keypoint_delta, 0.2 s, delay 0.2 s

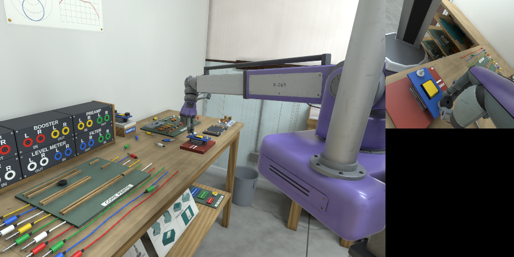R 12 389 1132, 0 100 3, -10 2 -99, 16, tips 14 30 122, 24 61 123, 7 62 123, -8 28 64, -17 31 56. Base. Camera 466, 2 32 95, 100 -5 0

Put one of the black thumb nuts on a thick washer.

R500508500499501485502500515t504523491i498490497m499489495r500500499l500500501 B500500500
